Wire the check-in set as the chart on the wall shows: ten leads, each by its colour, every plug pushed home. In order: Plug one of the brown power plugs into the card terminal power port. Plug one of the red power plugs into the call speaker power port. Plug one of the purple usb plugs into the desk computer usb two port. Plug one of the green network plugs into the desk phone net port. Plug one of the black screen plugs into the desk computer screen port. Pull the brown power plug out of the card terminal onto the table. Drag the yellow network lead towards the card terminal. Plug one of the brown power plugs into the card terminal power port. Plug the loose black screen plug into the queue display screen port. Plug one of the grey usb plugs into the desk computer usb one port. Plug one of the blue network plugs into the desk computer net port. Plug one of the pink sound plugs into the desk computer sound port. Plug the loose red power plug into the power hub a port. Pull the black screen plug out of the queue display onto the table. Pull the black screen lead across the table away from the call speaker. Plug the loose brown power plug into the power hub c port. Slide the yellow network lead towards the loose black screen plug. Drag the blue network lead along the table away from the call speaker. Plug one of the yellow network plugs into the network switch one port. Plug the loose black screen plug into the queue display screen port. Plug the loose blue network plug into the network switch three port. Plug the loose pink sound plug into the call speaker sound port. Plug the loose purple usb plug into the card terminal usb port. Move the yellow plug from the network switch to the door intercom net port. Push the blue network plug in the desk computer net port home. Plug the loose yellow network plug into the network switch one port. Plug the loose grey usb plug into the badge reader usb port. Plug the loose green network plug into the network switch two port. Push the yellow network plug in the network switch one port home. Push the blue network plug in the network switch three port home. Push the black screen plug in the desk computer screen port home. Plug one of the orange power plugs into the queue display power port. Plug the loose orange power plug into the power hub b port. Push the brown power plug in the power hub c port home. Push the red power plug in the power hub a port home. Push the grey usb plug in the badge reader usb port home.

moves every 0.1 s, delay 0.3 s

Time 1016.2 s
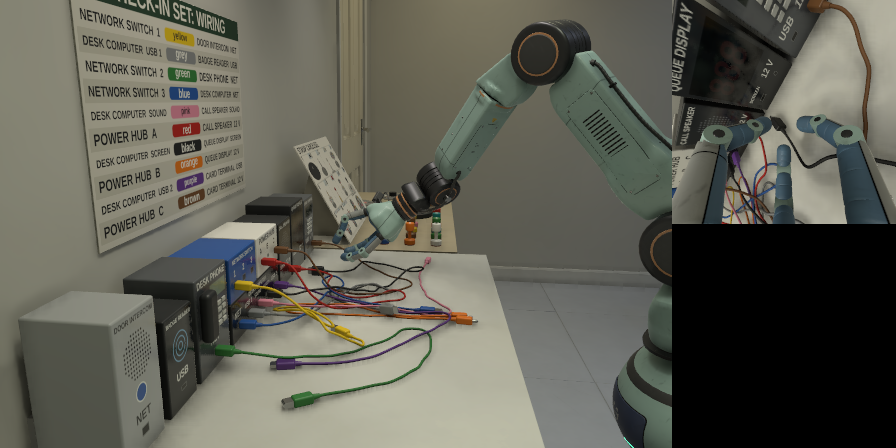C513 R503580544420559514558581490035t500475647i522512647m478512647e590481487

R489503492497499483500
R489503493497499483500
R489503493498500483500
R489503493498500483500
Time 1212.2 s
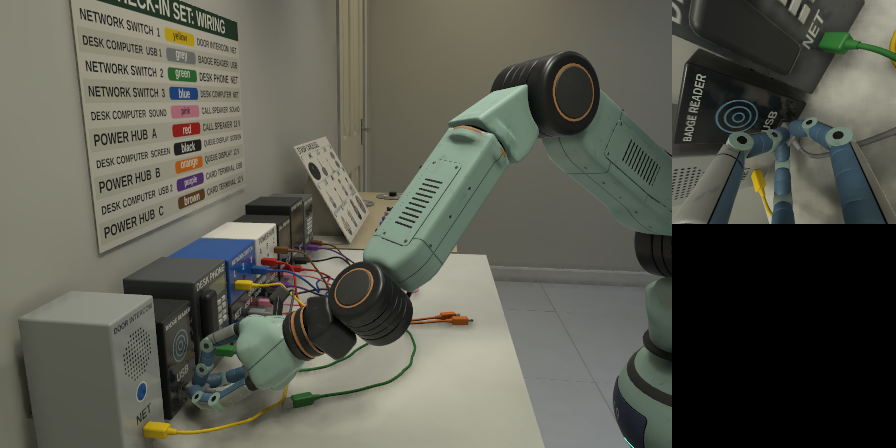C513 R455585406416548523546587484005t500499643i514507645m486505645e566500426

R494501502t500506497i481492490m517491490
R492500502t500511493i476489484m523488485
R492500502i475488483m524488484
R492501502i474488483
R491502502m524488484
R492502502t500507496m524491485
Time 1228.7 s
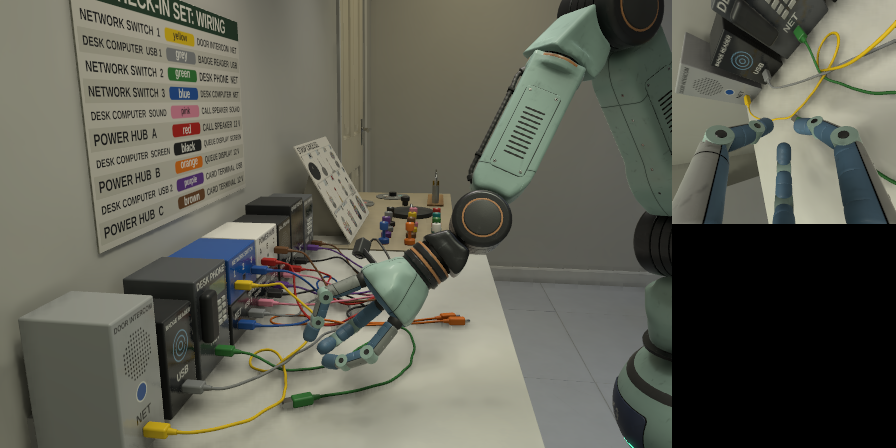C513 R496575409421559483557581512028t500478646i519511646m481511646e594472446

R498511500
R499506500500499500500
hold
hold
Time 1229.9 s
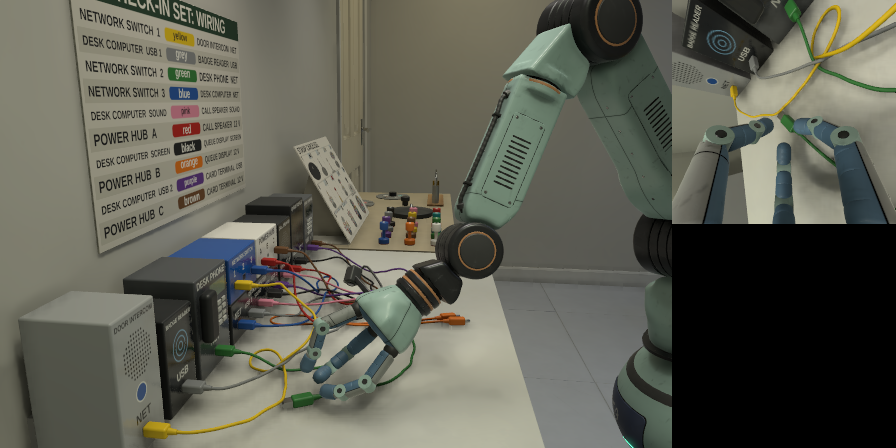C513 R492586408422559480558581514028t500478646i519511646m481511646e584478443

R496504499t500505500i496498500m504498500
R498503500
R499504500t500505500i496498500
R500504500t500505500i496498500m504498500
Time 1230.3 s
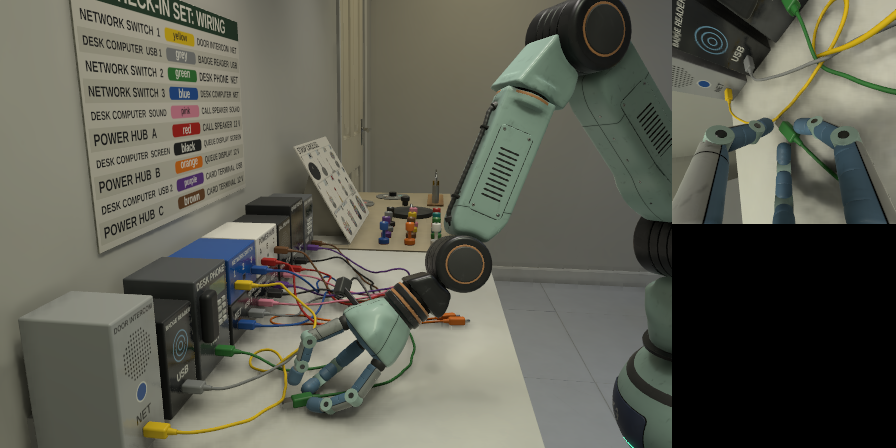C513 R489589407422559481558581514026t500479646i518510646m482510646e581480442

R500505500t500505500i496499500m504498500
R500506500t500505500i500502500m500502500
R500506500t500505500
Rt500505500
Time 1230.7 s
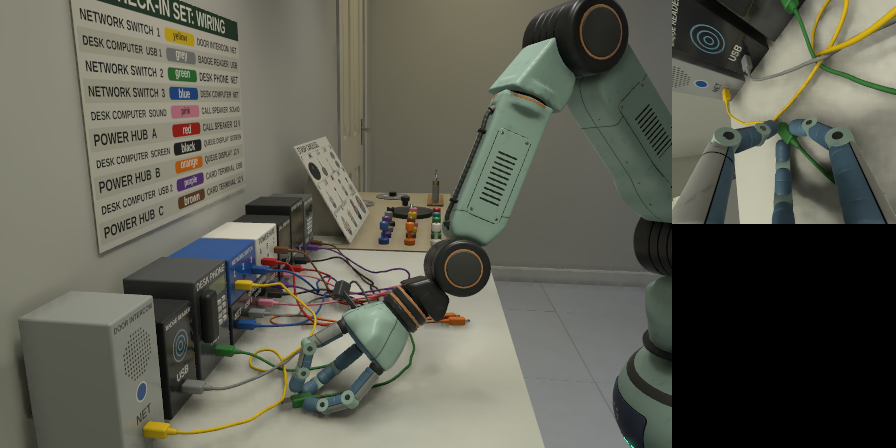C513 R489590407422559481557581514014t500486647i514505646m486506646e580481442

R499505499t500500499i500504501m500504501
Rt500504497i494501498m507501498
Rt500509494i488497495m512497495
R500505500t500513494i484496493m516496493
Rt500512494
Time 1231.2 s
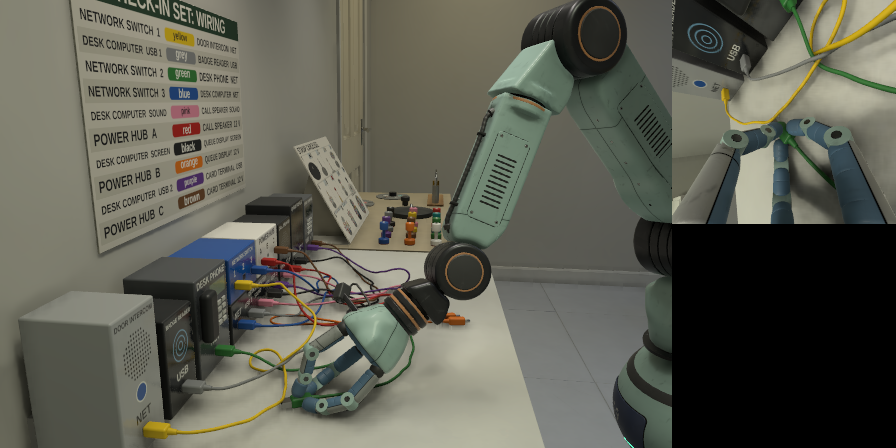C513 R489591407421559481557581513011t500489646i514503645m486503645e580481441

hold
hold
R502500500
R504496501
R508495502
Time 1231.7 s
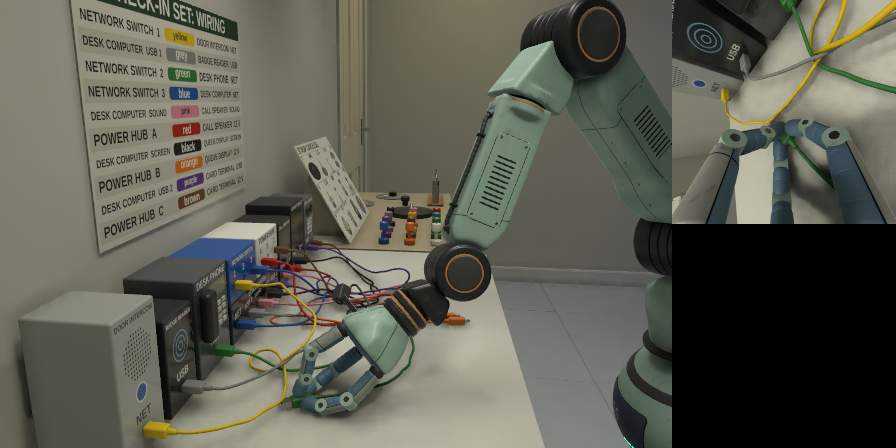C513 R489591407421558481557581513008t500490646i513503644m487503645e580482441

R512494503t500507496i485495491m516495491
R514488505t500504498i484494491m517494491
R515480508500501500500
R517474515m517494490
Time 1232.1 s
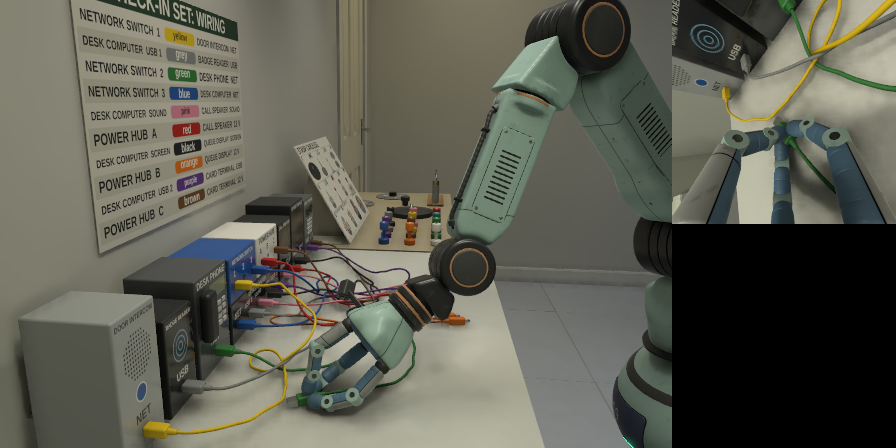C513 R493588408422559481557581514006t500495644i512505645m487505645e583479442

R518470522500502500500
R517468531500504501500
R514467540500507501500m517495490
R509469548500509501500
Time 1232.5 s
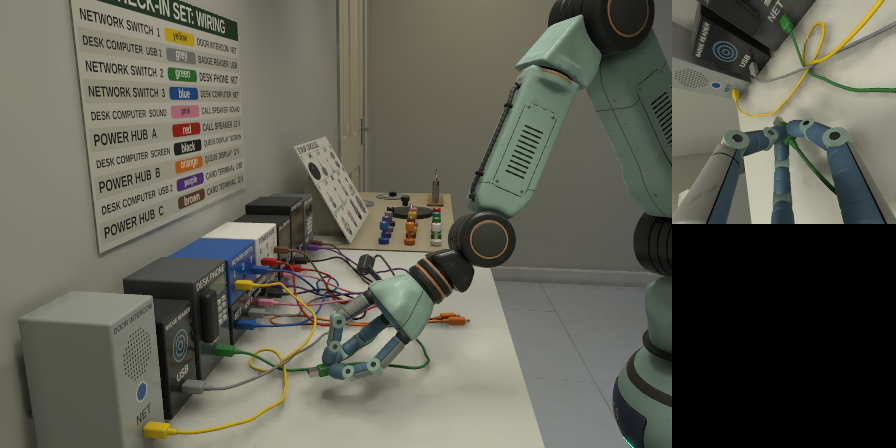C513 R499578414421559482558581512006t500494644i512504645m487504645e595471448

R501473552501510501500t500504498i483495490
R489480553501512501500
R479487552500513502500
R469495547500513502500
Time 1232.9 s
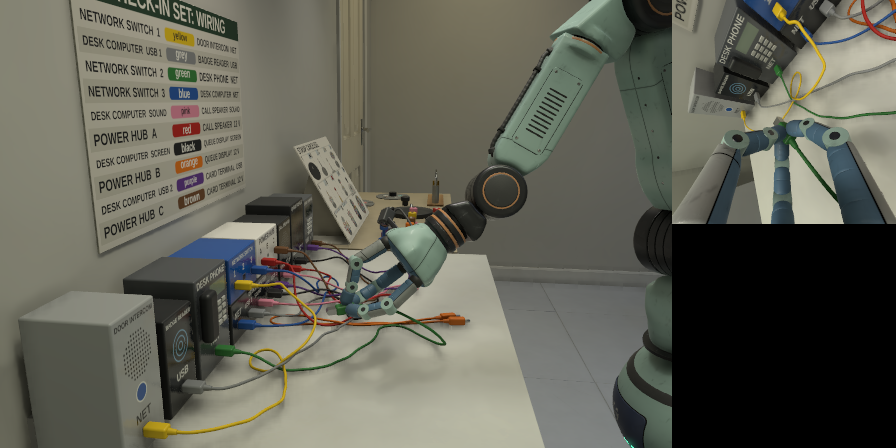C513 R503565434418557492557582506006t500494644i512505645m487504645e611465455

R462502539501513502500
R460508529501511501500t500503499m518495490
R462510520500509501500
R466511514500507502500m519496490
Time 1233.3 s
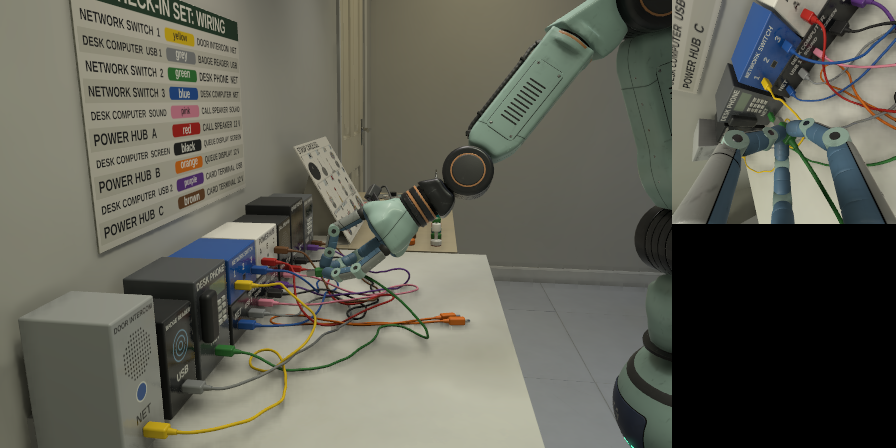C513 R491562454417555507555583495006t500494644i512505645m487504645e605467456

R471511509
R477509505
R483507503501501500500m518496490
R490504502t500508496i485494492m515493492
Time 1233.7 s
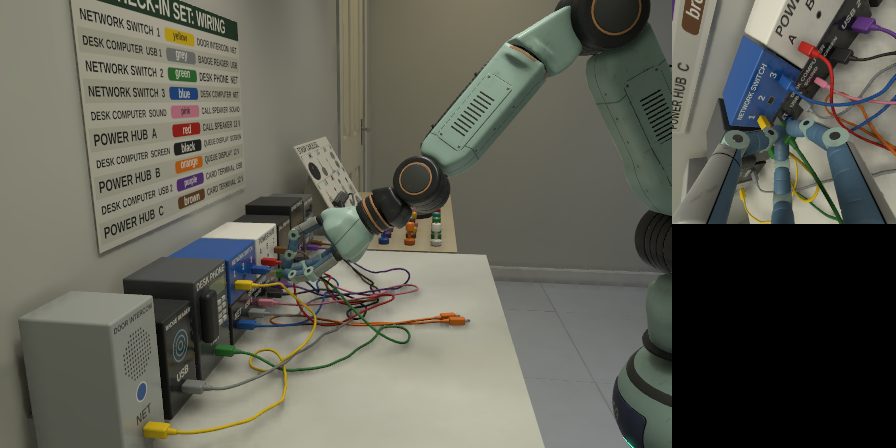C513 R477566461417554515553584490006t500494644i512505645m487505645e592473456

hold
hold
Rt500507496m516493491
Ri484493492
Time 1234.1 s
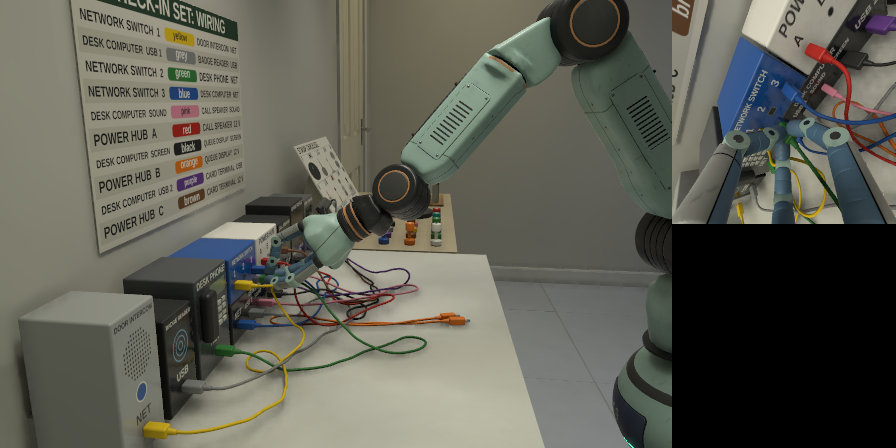C513 R472568462417554516553584491006t500496644i513505645m487506646e588475456

hold
R500499500
R502495500
R503491501
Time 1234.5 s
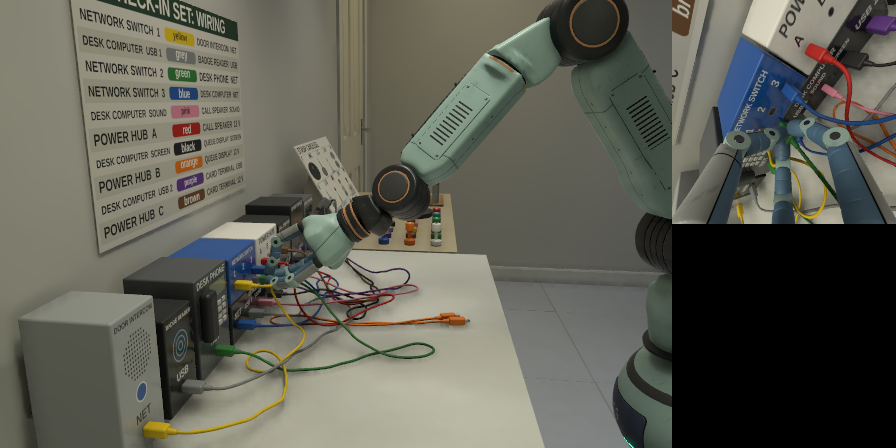C513 R472568462417554516553584491006t500496644i513505646m487506646e588475456

R501490501500501501500
R498491502500503502500
R494495502500503502500
R493500501500503501500
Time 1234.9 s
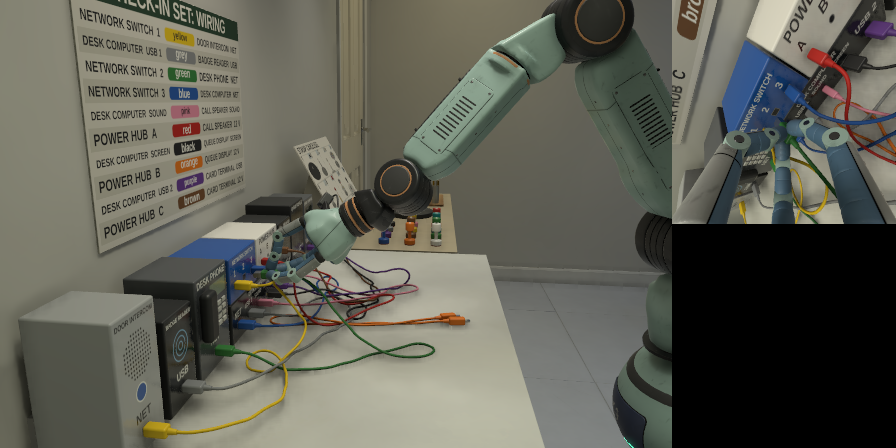C513 R473565463417553516553585490006t500496644i513505646m487505646e590474456

R495506500501502501500
R498508499
R499507499
R500505499
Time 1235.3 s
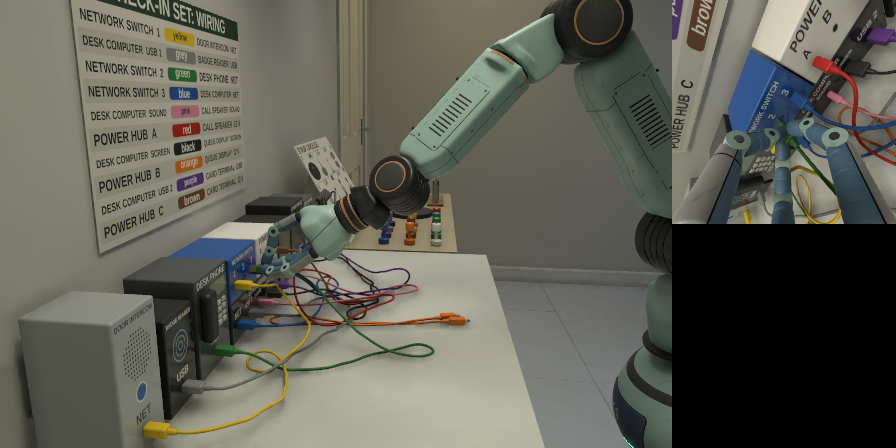C513 R471564463417552520550586489006t500496644i513505646m487505646e588475455

hold
hold
R500500501500502502500
R499500502499503503500
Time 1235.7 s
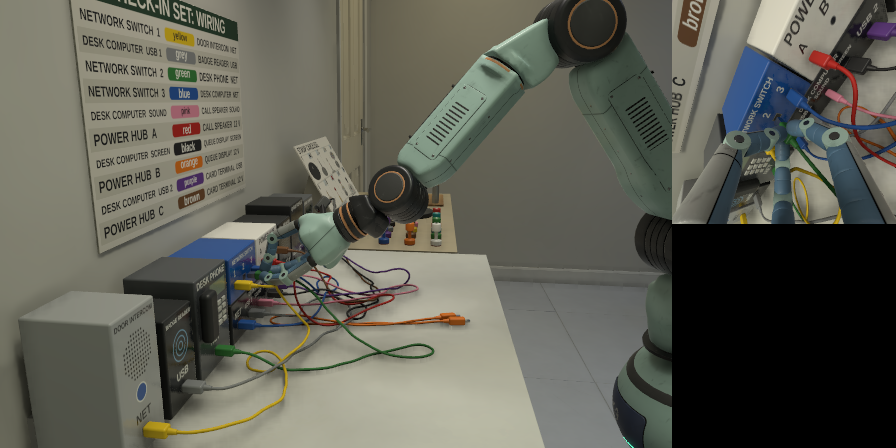C513 R470567463417551520550586489006t500496644i513505646m487505646e587476455

R498500501499503502500
R498501501500502502500
R498502500
R497503499
